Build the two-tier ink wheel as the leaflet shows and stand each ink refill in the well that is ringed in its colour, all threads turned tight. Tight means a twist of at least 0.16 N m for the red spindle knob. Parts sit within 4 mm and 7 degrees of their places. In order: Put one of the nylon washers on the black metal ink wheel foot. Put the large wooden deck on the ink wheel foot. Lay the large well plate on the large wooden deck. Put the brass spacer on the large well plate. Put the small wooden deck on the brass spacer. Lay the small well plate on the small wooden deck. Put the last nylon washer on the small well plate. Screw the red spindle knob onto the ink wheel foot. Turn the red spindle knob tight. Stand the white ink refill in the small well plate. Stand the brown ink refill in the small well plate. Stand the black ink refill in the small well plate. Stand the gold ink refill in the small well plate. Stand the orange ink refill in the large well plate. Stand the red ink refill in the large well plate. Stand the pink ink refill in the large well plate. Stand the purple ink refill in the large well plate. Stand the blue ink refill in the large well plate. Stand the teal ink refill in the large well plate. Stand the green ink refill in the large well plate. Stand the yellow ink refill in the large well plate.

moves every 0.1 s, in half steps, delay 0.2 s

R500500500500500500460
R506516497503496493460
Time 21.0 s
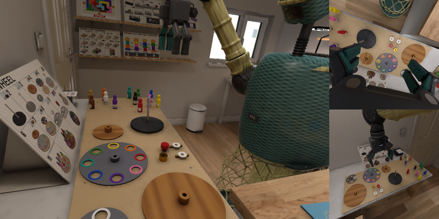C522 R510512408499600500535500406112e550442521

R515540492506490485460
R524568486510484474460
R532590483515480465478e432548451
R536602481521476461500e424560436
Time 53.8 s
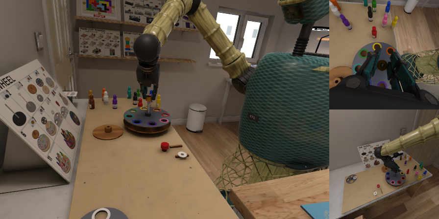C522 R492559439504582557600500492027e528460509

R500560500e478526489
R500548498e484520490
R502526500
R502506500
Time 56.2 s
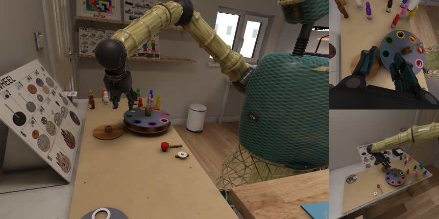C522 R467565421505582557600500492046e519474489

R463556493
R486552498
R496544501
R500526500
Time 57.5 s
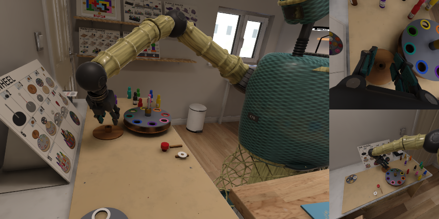C522 R455581418504582557600501492046e512488480

R502516500
hold
hold
R500500500500500500474
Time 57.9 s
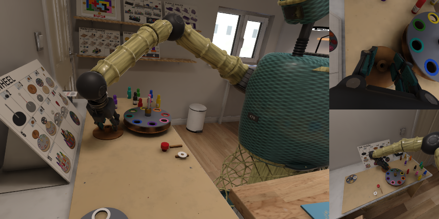C522 R455587418504582557600500492046e510492480

hold
hold
hold
hold
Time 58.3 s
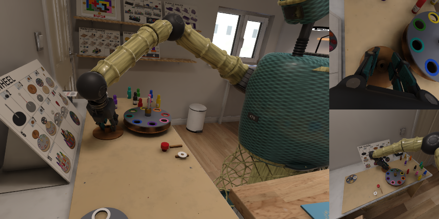C522 R455588418504582557600500492027e510492480

hold
hold
R500500498500500500490
hold
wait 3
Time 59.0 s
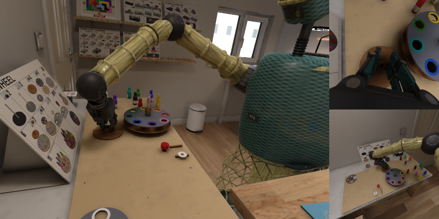C522 R455588418504582557600500492027e510492479

hold
R500474500
R502446500
R504414501500500500500e518460514
R509398505e521454519
R520396511e526446527
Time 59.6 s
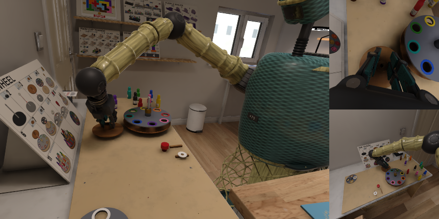C522 R455582418504582557600500492027e512489480

R535402519e531440532
R555410528502500500500e549422531
R568424535e561414530
R579436541502500500500e559420542
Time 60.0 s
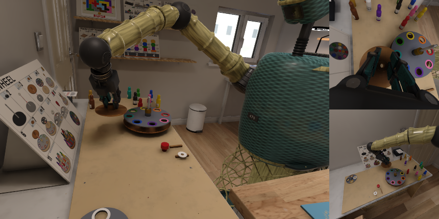C522 R459561420504582557600501492027e517477486

R585450546e547436558
R588460550e543444562
R586468548502500498500e543452558
R574488540e531468546
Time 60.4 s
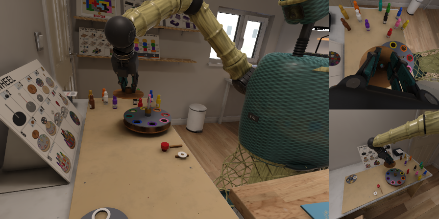C522 R475547429503582557600502493027e529460496

R559514530502502500500e517482532
R533534517e500498514
R513542508
R504528501
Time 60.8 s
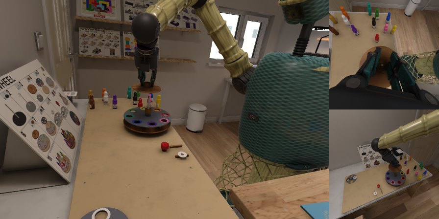C522 R491544438502581558600502493027e536452506

R502510500
hold
hold
hold
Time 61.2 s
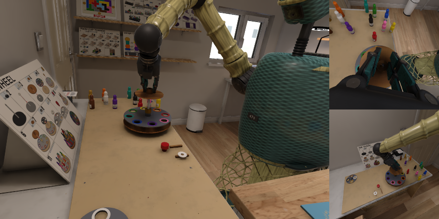C522 R493550439503581558600501493027e535453506

R500508500500498500500
R500516500
R500522500
R500524498
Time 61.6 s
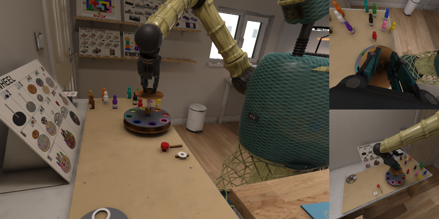C522 R493551440503581558600501493027e535453506

R500524500
R500524500
R500530500e487514496
R500538500e483516494
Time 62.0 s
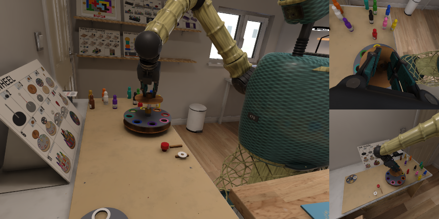C522 R492556439503581558600501494027e533455505

R500542500e485516492
R502538500500500502500e487514492
R502522498
hold
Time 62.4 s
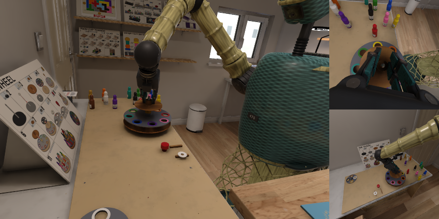C522 R492564440503581558600501493027e530458503

R500502500
hold
R500502500500500500515
hold
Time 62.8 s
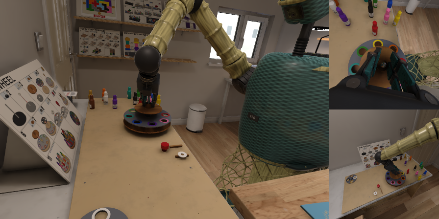C522 R492566439502581558600502494027e529459503

hold
hold
R502494498
R500480484
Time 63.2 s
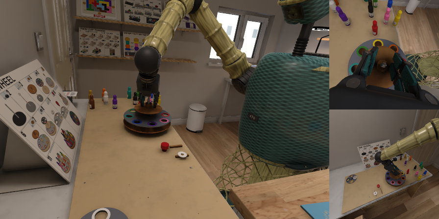C522 R492567439502581558600502494042e529459503

R500466470500498500500
R500474474e493508497
Re475526520
R496502503e468534529
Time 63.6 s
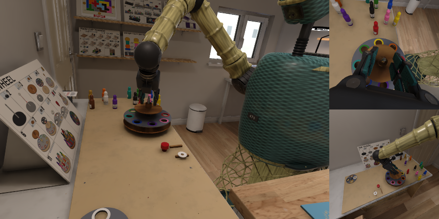C522 R492562435501581558600502495042e531458501

R497498494500498500504e478524513
R498488460500492500500e496506472
R495482424500484500500e505500435
R490494402500476500500e500510419
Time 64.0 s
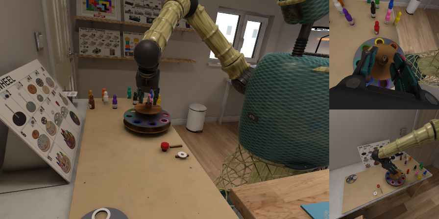C522 R492561434501581558600502496046e525463505

R487506397500470500500e496520414
R485512393500468500500e497524411
R487512393500468500500e500526415
R486510391498466500500e502528419
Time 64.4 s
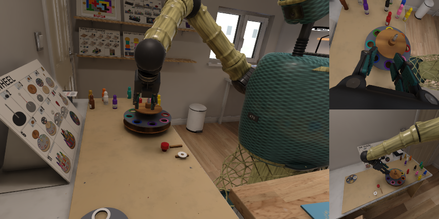C522 R490560413491581558599501514046e526465489

R486512391498466500500e505530421
R487512395498468500500e507532420
R487512393498468500500e509532422
R486510391498466500500e511534422
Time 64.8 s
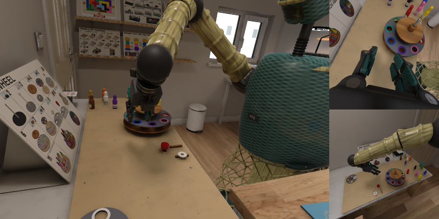C522 R487563390478581554593501537046e526472470

R486510391498466500500e513536423
R486512391498466500500e515540425
R486512391498466502500e517542425
R487512393500468502500e510554432
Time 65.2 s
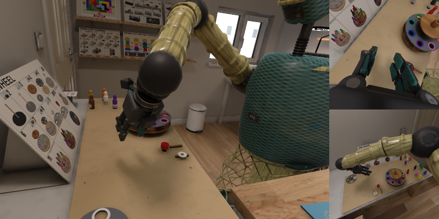C522 R484565366467582547581500558046e528479453

R487510393498468500500e511556434
R485512393498466500500e519552433
R486510391498466502500e528550429
R488510391498466502500e532554429
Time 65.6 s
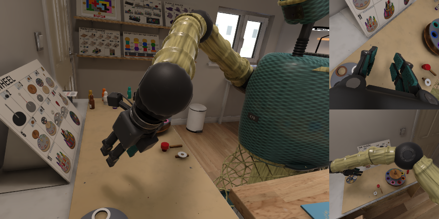C522 R482567343458582538566499575046e531491438

R487514397498468502500e529560433
R489530421498476502500e511570452
R492544445498482502500e496572470
R494552471498488502500e484560488
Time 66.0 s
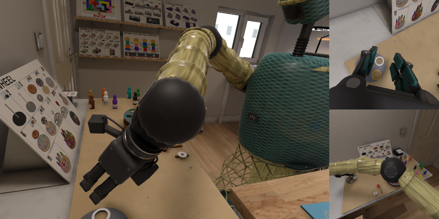C522 R479570321450582528547499588046e538503422

R496542488e486536498
R498524498e492514501
hold
R500500502500500500500
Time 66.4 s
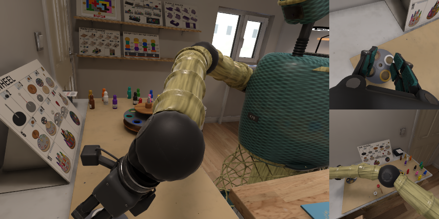C522 R479580315448582524542500591046e537516418

hold
hold
R500502500
R500516498
R500530498
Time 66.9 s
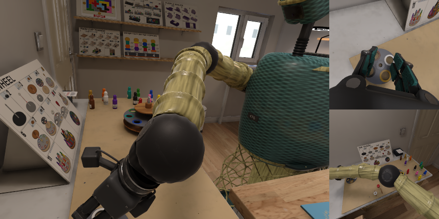C522 R479580315448582524541500591046e536516418

R500534498
R500528500
R500516500
hold
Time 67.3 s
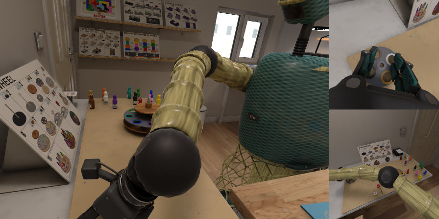C522 R478586315448582524542500591046e536519417

hold
R500500502500500500474
hold
hold
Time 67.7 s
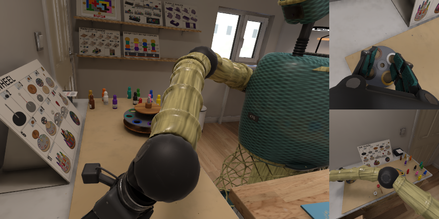C522 R478587315448582524542500591046e536520417

hold
hold
hold
R501474504500500500491
R502448514e493468519
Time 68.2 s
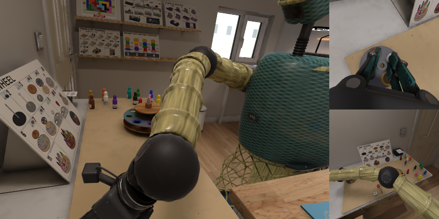C522 R478587315448582524542500591027e536520417

R506434544e473442550
R509440574e459422579
R508448596e452416598
R511460605502500498500e454426604
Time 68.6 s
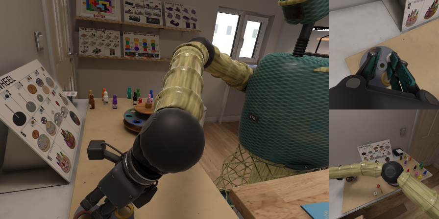C522 R479577321447582523541501591027e533513422

R512466609e461434605
R512466611e467440604
R512464611e472442603
R512466611e476448602
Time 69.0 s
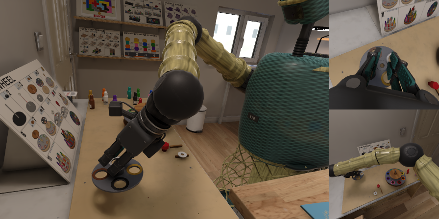C522 R481569343447582523540501592027e524496444

R512468609e482452602
R509468608e488456599
R510466610504502499500e493460602
R512466611e495464604
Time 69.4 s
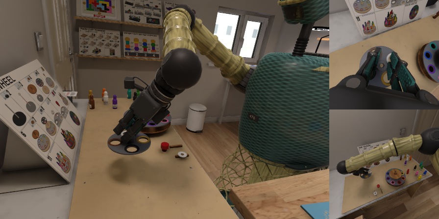C522 R484562367447582523540501592027e519484467

R512468609e499466605
R512466609e503468607
R512466611e508472608
R512466611e512476609
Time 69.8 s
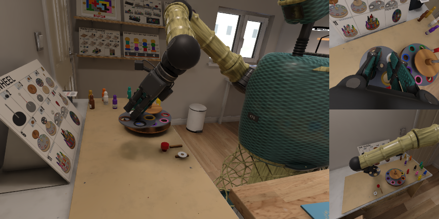C522 R486555390447581524540500592027e517476489

R512468609e513482607
R511468607e518486609
R512466609e522488610
R511470607e523494606
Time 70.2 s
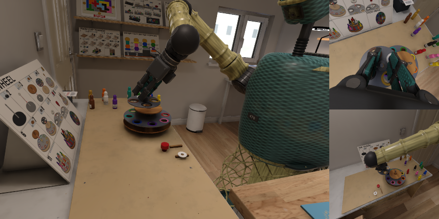C522 R488548413447581524540500591027e520470513

R509490592e517502590
R508512572e509510565
R504534542e499516535
R502540516e491516507
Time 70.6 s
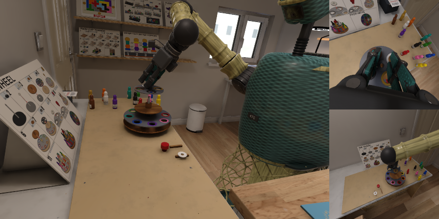C522 R490544435447581524541500591027e524469536

R501528504502500500500
hold
hold
hold
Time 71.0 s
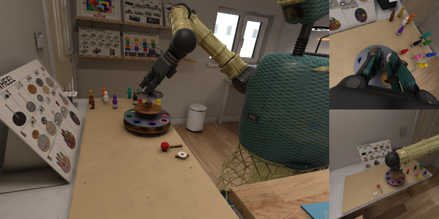C522 R490550438447581525541499591027e523472540

hold
hold
hold
R500506498498502500500
R497514496496504501500
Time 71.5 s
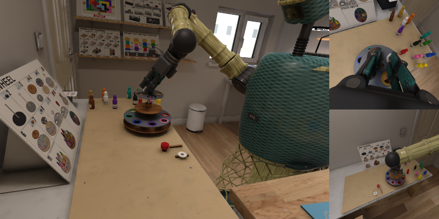C522 R490550439447581525541499591027e523472541

R497520496
R500522498
R502522500
R500526500e490516499
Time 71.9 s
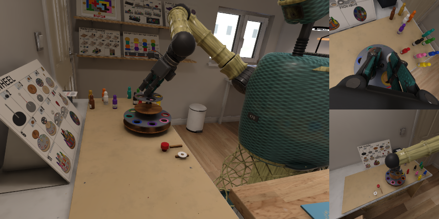C522 R490553438448582525543500591027e522473540

R500526500
R500524500
R500512498
R500504498
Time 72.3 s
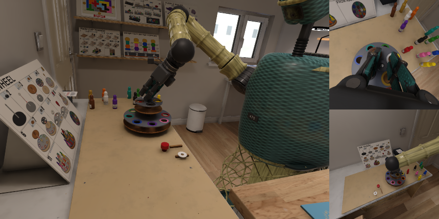C522 R490559438447582524542500591027e520475539

hold
hold
R500504500500500498515
hold
hold
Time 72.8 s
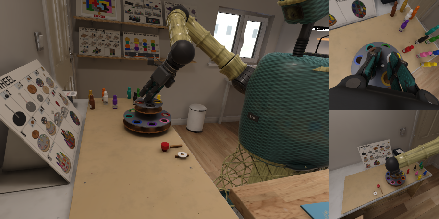C522 R490559438447581524542500591027e520475539

hold
R509488495
R522472485
R536466469500496500507e507480479
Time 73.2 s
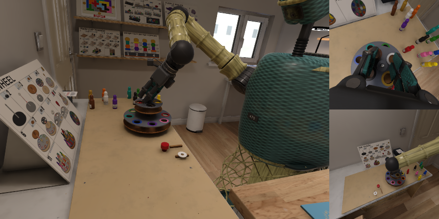C522 R490560438448582524542500591042e520476539

R545476449500490500500e502482461
R549500432500484500500e496486442
R551520418500480500500e491492426
R550530412500478500500e488500419
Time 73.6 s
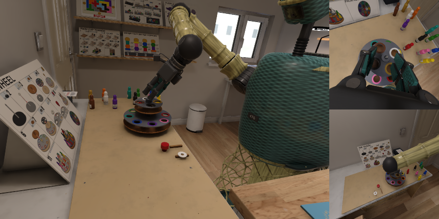C522 R497555432447582522539500592049e521472534

R552534410500478500500e488504415
R550534412500478500500e490504415
R552534410500476498500e492508414
R551534408498476498500e494510414
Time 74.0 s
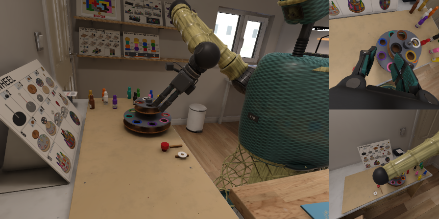C522 R508560414444582514525500597049e519471517

R552534410498478498500e496512414
R547540420498480500500e496518418
R537554436500482500500e494526428
R524560456500488500500e490530445
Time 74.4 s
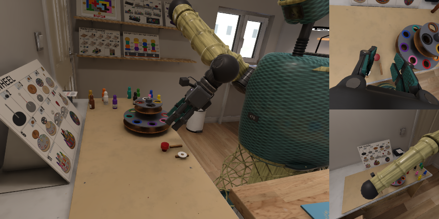C522 R519567395443582505508500600049e518473497

R509554480e489526465
R503538495498498500500
R502516500
hold
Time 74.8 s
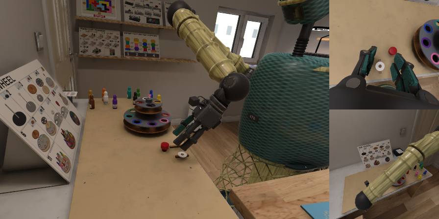C522 R525579385443582501500499600049e517478484

hold
hold
hold
R500516500
R500532500500498498500
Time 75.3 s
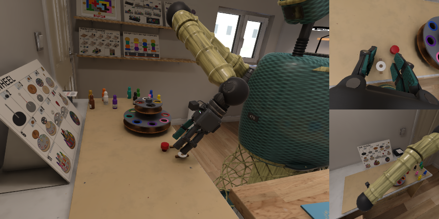C522 R525581385443582500499500600049e516479484

R500536500e489522492
R500530500500500500500e489520492
R500516500
R502506500
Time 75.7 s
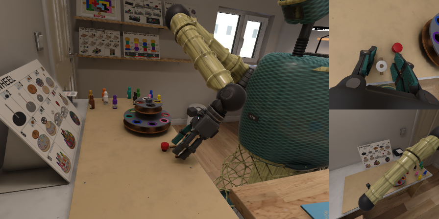C522 R525587385443582499499500600049e515482482

hold
R500500500500500500475
hold
hold
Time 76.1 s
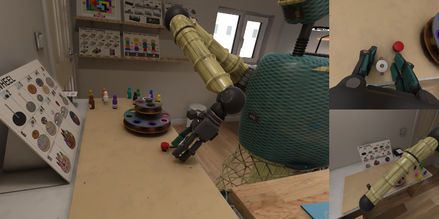C522 R525589385443582499499500600049e514483481

hold
hold
hold
R502500500500500500493
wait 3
R498476502
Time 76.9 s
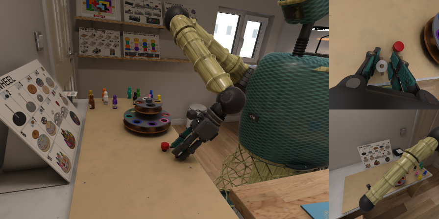C522 R525589385443582499499500600030e514483481

R495450509e509474531
R484432527e507470560
R469428549e506468584
R457436565e502474601
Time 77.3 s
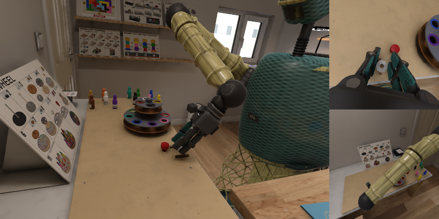C522 R524582386443582499499500600030e515480484

R450442574e504480609
R448448576e506486608
R450448576e509490608
R450450576e513494607
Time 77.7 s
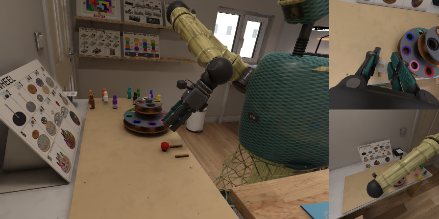C522 R515568400443582499498501600030e516475505

R451448578e517498605
R451448578e519502602
R450448576e521506600
R450450574e524508594
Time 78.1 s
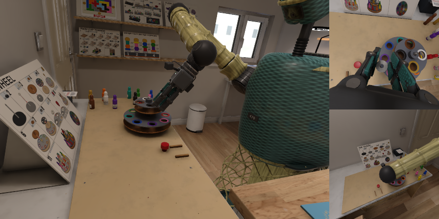C522 R504557417443582499499500600030e519474529

R452454572e523512588
R460480560
R470508545
R483528523
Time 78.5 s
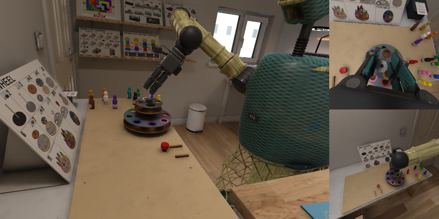C522 R493547433443582499499500600030e523476550

R493534509
R498524502e490514499
R500510500
hold
